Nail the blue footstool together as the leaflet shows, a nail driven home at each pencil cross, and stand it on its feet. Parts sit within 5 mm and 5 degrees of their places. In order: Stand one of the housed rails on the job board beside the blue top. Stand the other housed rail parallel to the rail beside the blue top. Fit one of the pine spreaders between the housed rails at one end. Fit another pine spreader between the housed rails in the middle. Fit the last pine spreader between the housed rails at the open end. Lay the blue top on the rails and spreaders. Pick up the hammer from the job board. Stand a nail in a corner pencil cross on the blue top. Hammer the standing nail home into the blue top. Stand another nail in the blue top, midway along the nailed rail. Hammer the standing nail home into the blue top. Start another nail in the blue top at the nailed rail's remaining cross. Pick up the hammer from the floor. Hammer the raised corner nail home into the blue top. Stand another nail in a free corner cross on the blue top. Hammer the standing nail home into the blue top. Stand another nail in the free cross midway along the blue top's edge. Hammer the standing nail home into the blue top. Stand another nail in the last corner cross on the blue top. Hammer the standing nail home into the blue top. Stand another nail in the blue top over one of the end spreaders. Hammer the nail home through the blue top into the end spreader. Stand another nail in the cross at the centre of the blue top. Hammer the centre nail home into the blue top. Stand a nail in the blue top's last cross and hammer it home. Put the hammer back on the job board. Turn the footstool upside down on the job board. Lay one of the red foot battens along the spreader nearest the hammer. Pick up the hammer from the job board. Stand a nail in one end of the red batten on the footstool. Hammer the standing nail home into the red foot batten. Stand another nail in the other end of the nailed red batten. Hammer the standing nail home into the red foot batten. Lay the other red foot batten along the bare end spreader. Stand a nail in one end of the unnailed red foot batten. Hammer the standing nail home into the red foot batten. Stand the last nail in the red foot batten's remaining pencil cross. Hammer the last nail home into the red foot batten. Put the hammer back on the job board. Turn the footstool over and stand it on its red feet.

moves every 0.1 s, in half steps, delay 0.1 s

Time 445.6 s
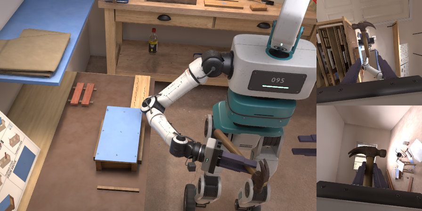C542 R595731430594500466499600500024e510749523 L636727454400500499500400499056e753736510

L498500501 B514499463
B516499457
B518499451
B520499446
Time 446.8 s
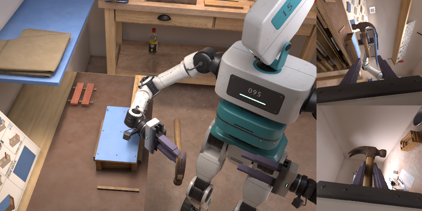C542 R529732438562500421499600500024e507749562 L577727435415500552500400499056e706736421

B531497416
B531497416
R500496500 B531498416
B530498417
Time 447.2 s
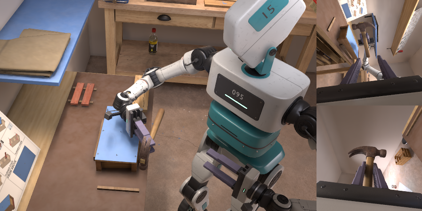C542 R503732454540500408499600500024e513749579 L548727439431500572500400500056e670736392

B530498417
R502498499497500499500 B530498419
B529498421
R502496499 B528498424
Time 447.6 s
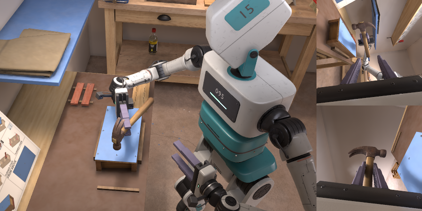C542 R482732474516500401500600500024e523749593 L523727449451500587499400500056e629736374

B526498428
B525498432
B524498436
B522499440
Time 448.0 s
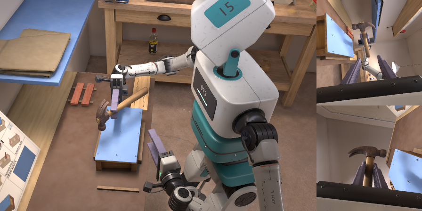C542 R469731496495500400500600500024e534749603 L503727462470500596499400500056e591736367

B520499445
B518499450
B516499456
B514500463
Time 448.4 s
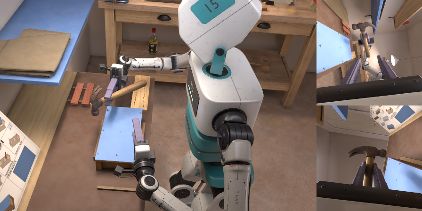C542 R462731513479500402500600500024e543749609 L491727474485500599499400500056e563736366

R501496497 B512500469
B509500475
B506500482
R501498497 L501498497 B504500489
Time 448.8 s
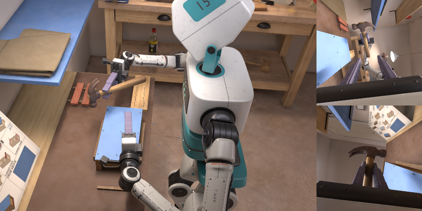C542 R460731521472500404500600500024e548749611 L485727481493500600499400500056e549736368

hold
R499498498501500502500
hold
hold
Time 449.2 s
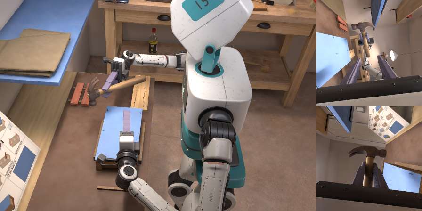C542 R460732522471500404500600501024e548749611 L485727481494500600499400500056e548736368

hold
B501500500
B509500500
B522500500
B530500499
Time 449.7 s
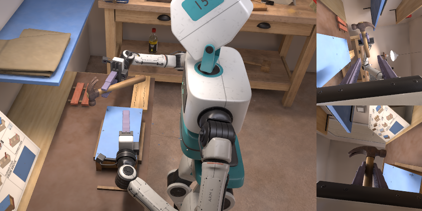C542 R456731522471500404499600501024e544749612 L481727482494500600500400500056e544736368

B527500499
hold
hold
hold
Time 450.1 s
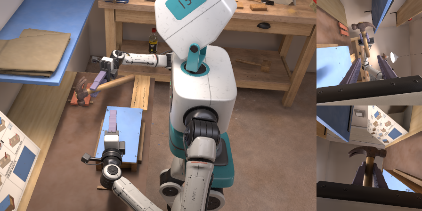C542 R448732522471501404500600501024e537749612 L473727482494500600499400500056e536736368

hold
hold
hold
hold
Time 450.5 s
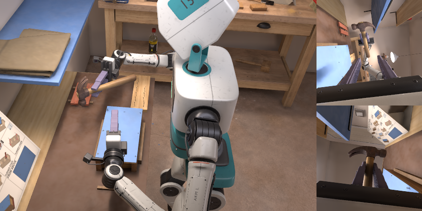C542 R449732522471501404500600501024e537749612 L474727482494500600499400500056e537736368

R503500478 L490506495500492500500
R507504456 L475514489500484500497
R512504444 L465520484500478500500
R512502444 L456524480500472500496
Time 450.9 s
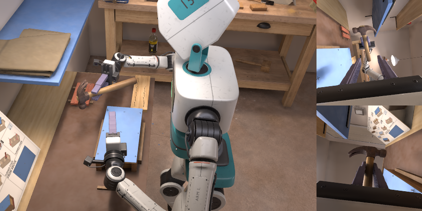C542 R450733515471501404500600501024e536751610 L469730480484500599499400500056e540736368

R512502444 L452524480501468502500
R512504444499498503500 L452524482501468502500
R512504444 L458518494500472500500
R512502444 L464512511498478501500
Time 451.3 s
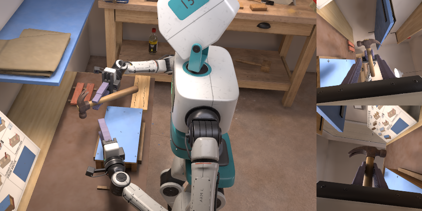C542 R452734502472500404499600501024e532753606 L459734477462499593500400499052e544738368

R510502446 L469506527498482501500
R508502453 L474502531500486500500
R505500471 L486500521500492500500
R503498491
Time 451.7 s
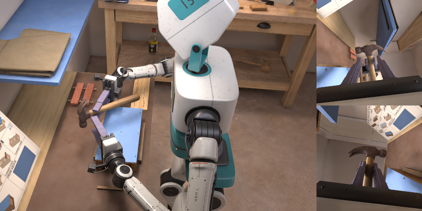C542 R454735492472500404500600500024e529754603 L454735482453500588500400500052e538738369

hold
L502500499
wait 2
L502500499
L503500501
L503500501
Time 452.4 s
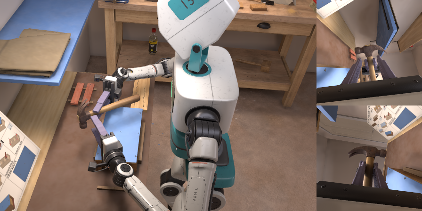C542 R454735492472500404499600501024e529754603 L454735482453500588500400500052e538737369

hold
hold
L490498516500498500500
L481498533502496499500
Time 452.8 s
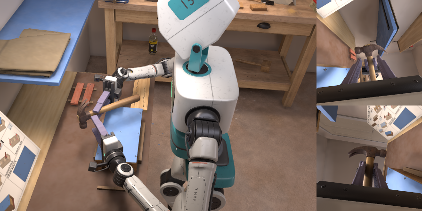C542 R454735492472500404499600501024e529754603 L453735484453500588500400500052e536737369

L480498536
L482500531
L485498526
L487500525
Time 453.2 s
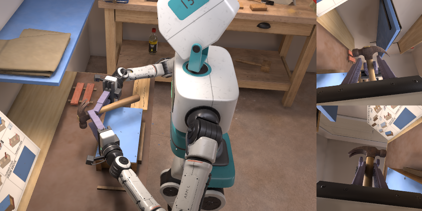C542 R454735492472500404499600501024e529754603 L449735491451499587500400499052e526736371

L487500525
L488500523
L492500513
hold
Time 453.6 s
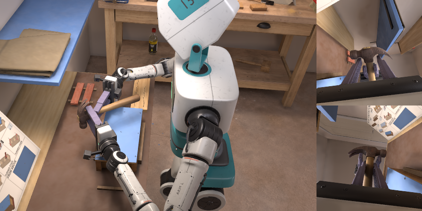C542 R454735492472500404499600501024e529754603 L446735495451499587500400499052e519733373

hold
hold
L503500501500500500460
L503500501500500500460
L500498500500500500460
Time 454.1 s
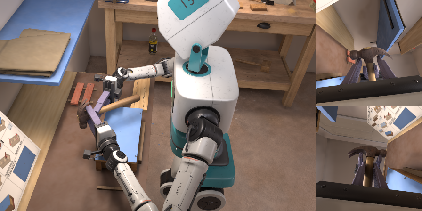C542 R454735492472500404499600501024e529754603 L446735496451499587500400499052e519733373

hold
L500500500
L502500499500500500462
hold
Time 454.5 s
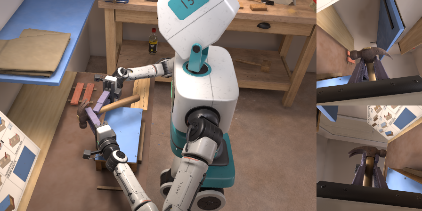C542 R454735492472500404499600500024e529754603 L446735495451499587500400499031e519733372

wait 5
R500500500500500500520
hold
hold
hold
L501494502501500502500
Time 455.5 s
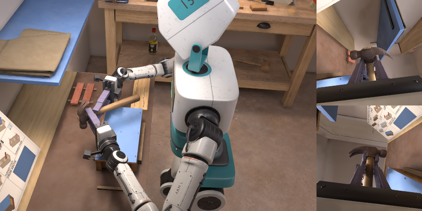C542 R454735493472500404499600500044e529754603 L446736495451500587500400500030e519733372

hold
hold
hold
hold
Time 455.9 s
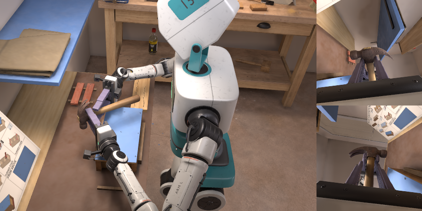C542 R454735493472500404499600500044e529754603 L446736495451500587500400500030e518732372

hold
R504500511
R511500534
R517500553
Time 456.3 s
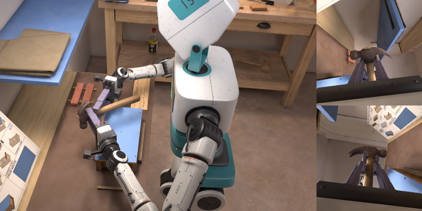C542 R455735494472500404500600500044e532754605 L446736495451500587500400500030e518732372

R518500564
R518498570e548488527
R518498578e550486526
R518500584501498502500e552482525 L500496500
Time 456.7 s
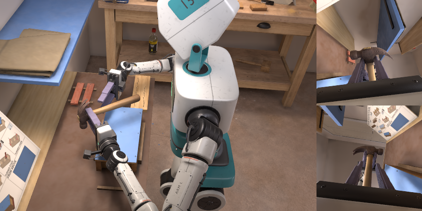C542 R458735509472500404500600501044e542751612 L446736495451500587500400500030e518732372

R520502588501498504500e551482522
R523508572504496511495 L504496505501504502500
R526516542509494522500 L509496516501512502500
R528520521512492530491 L515496527500522500500e497538524
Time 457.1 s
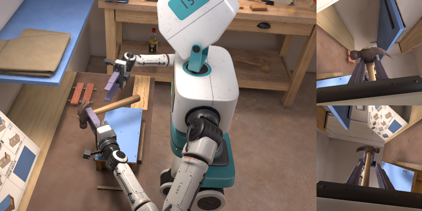C542 R463736525473501404493600503044e552748615 L447735496454500589501400500030e519735374

R530522514512490532500 L519496534500530500500e489540533
R531524511514490531496 L522494537502532499500e480536538
R531524511515492533500 L523494539503534501500e471528541
R531522511513492534500 L525494538501536502500e463522543
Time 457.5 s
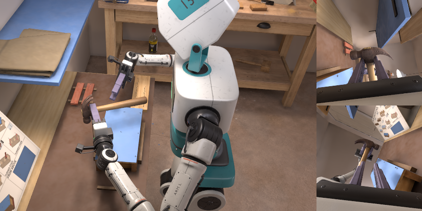C542 R469741528479506402469594512031e556749614 L451735504475500597500400500030e515743382

R531518511512490532500 L525492538500536500500e458516545
R531516511514490531500 L525494538500534500500e456510546
R530516514515490533500 L524494536502534499500e454506548
R530514514513490534500 L524494534502534499500
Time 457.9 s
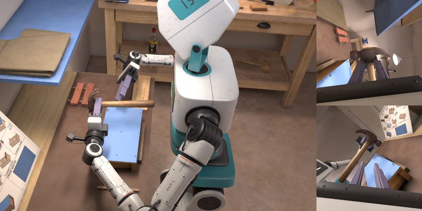C542 R476745531483511402446582518031e561749613 L457734512503500600501400500030e505745392

R531514511512492532500 L524494534500534500500
R531512511514492531500 L524494534500534500500
R531512513514490531500 L525494534500534500500
R530514514514490531500 L524494534500536500500
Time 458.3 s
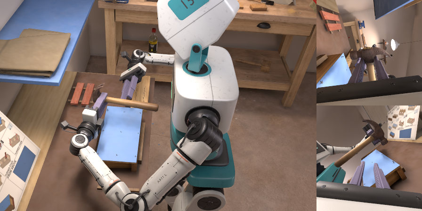C542 R482748534486517403426564522031e566749612 L462733519530500595500400500030e494744405

R529516512512490532500 L523496533500536500500
R527522512512490532490 L522496531500534500500
R527528512513492534500 L522498531500532500500
R529532512513492534482 L518508524500526500500
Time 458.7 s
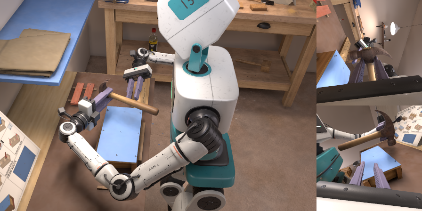C542 R488753537487524404412542522031e572750610 L467733526555500584500400500030e485740422

R529536512514490531500 L511524513500514500500
R527536512514490531486 L504526505502506499500
R525536511514492531500 L501512502
R525536511513492529495 L500500500500500500500
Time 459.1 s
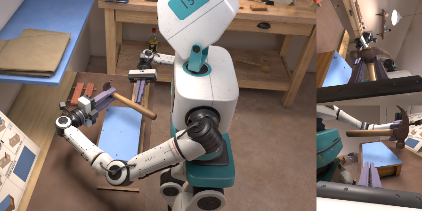C542 R494760540487530406403516519005e579751606 L469737529564499577500400499030e484740429

R519532509510492524500
R513534507507494515500
R507542502504498505500
R502536499
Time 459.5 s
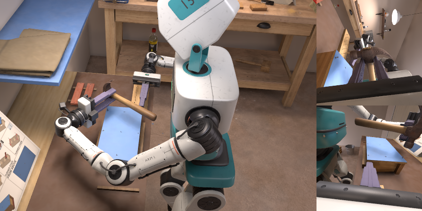C542 R498768541486534407401500515000e583752602 L469737529563500577500400500030e484740428

R500518500500500500500
hold
hold
hold
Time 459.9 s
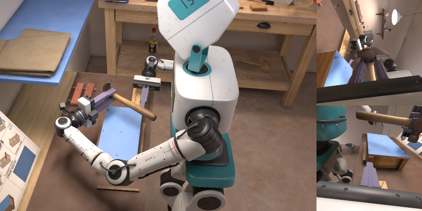C542 R498772541486534407401500515000e583752602 L469737529563500577500400500030e484740428

L489456497517500501500e493490504
L479420494530500503500
L484438495522500503500
L498502501500500500500
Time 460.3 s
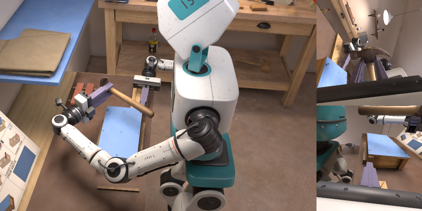C542 R498772541486534407401500515000e583752602 L466727528564491577503401486030e482737430

L505642517453500492500
L510730526425500488500e502504527
L504546505486500496500
L490360476546496513500e499498471
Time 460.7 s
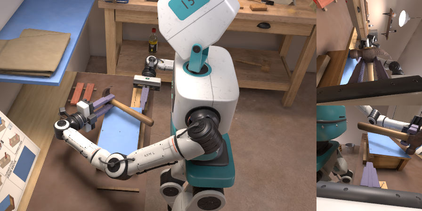C542 R499772541486534407401500515000e583752602 L468748531564507577499401510032e482738432

L486330475555498508500
L501442489516502503500
L507632517456500493500
L508726527425500488500e500504527
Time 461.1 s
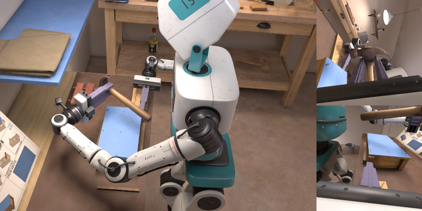C542 R498772541486534407401500515000e583752602 L466739530563502578501400501030e482738431

L503546503486500496500e499500503
L495348477549498510500e498496473
L491318478557500507500
L501444489518502503500
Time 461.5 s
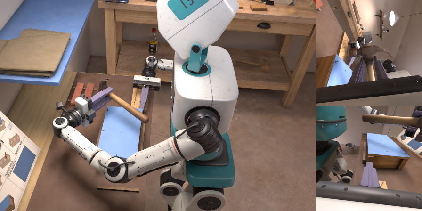C542 R498772541486534407401500515000e583752602 L466728528563493577503401488030e482737429

L505634517458500492500
L508728527425500488500e504504526
L503546503486500496500e501500502
L493344479550498511500e498496475
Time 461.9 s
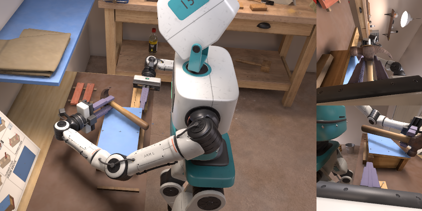C542 R498772541486534407401500515000e583752602 L467749531563508577499401511030e483738432

L491320478557500509500e496494482
L501444489518502505500
L505632515458500492500
L508728527425498488500e502506527
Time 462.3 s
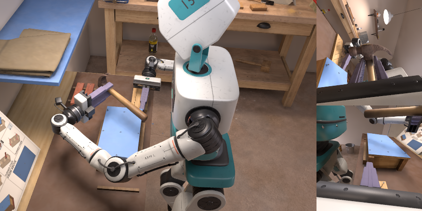C542 R498772541486534407401500515000e583752602 L466739530563502577501400501029e482738431

L504546505486500496500e501502502
L497324478557500509500e497496478
L496304474561500512500
L501450489514502506500
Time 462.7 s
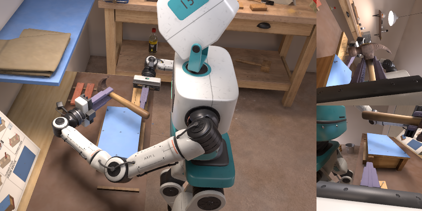C542 R498771541486534407401500515000e583752602 L466727528563491577503401487024e482738429

L502638518454502494500
L508728527425500488500e499502530
L503546503486498496500e502504499
L493314479562498510500e498496475
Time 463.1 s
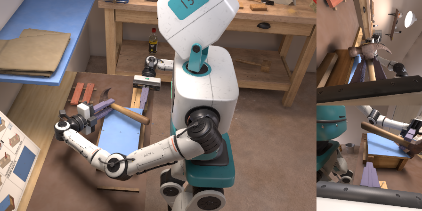C542 R498772542486534407401501515000e583752602 L467751531563508577497401512023e483739432

L494306475561500512500
L499450490516502503500
L504638518457500491500
L508728527425500488500e504506526
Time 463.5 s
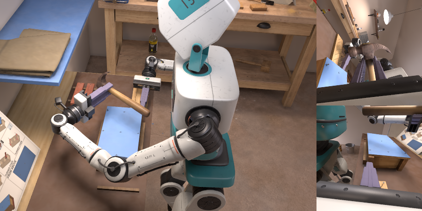C542 R498772541486534407401500515000e583752602 L466739530563502577501400501024e482738431

L504546505486500496500e501502502
L491314480562498510500e498496475
L494308475561498512500e497492478
L501452489516500503500e499498496
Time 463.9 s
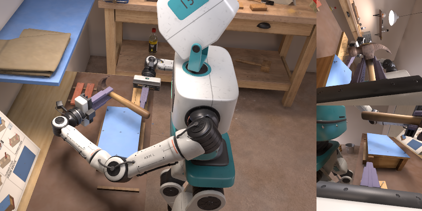C542 R498771541486534407401500515000e583752602 L466727528563493577504401488023e482737429

L504640518457500491500e502508514
L508730527425500488500e500506532
L504548505486500496500e502504506
L494314481560500510500e499496477
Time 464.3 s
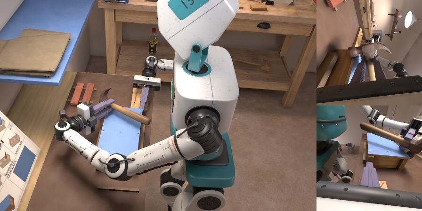C542 R498772542486534407401501515000e583752602 L467751531563508577497401512023e483739432

L494308475561500512500e496492480
L501450489518500503500e499500496
L504638518457500491500e504506511
L508730527425500488500e501504529
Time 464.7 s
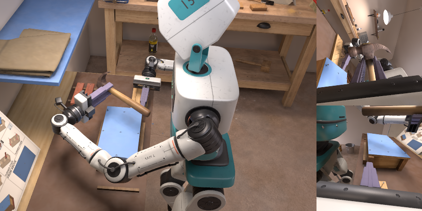C542 R498772541486534407401500515000e583752602 L466739530563502577501400501024e482737430

L503546503486500496500e501504504
L494320481557498509500e499498477
L501348483543500509500e500492475
L513496500497500499500e501502491
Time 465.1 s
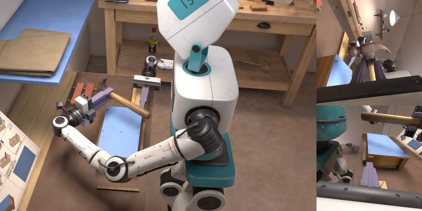C542 R498771541486534407401500515000e583752602 L467731529563497578503400493023e482737429

L509546510486500494500
L503516503495500497500
L502500499
hold
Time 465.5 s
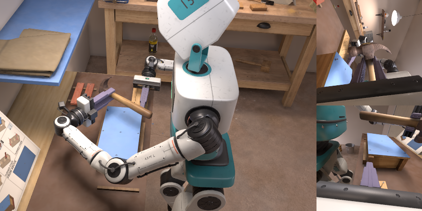C542 R498772541486534407401500515000e583752602 L468737530563500578500400500024e483738429

hold
hold
R496498493
R490498488501498502500
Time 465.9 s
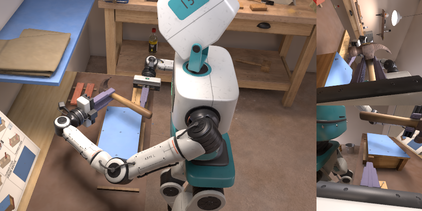C542 R498772541486534407401500515000e582752602 L468737530563500578500400500024e483738429

R492498488
R496500489
R500500487
R500498487
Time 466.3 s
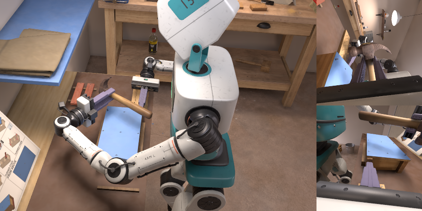C542 R497771538487535407401499514000e581753602 L468737530563500578500400500024e483738429

R500498487
R500500487
hold
hold
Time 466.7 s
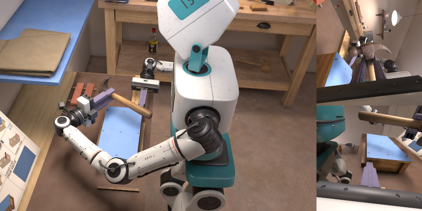C542 R496771536487534407401499514000e581753601 L468737530563500578500400500024e483738429

hold
R501490516 L497496490504492499500
R501478531 L492494482506484500500
R501454529499500498500 L485492471508474499500
R499436515498500494500 L481490466512470498500
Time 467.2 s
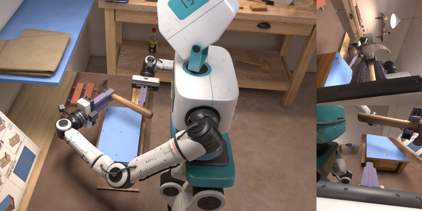C542 R497768541486534407401500514000e580751604 L467737527556498583500400498024e487742420

R491444497493504483500 L480492462512466498500
R482464483488508475500 L481492460511466496500
R477474474486508469500 L481492460510468497500
R476478472485508467500 L481490460510468499500e553518441
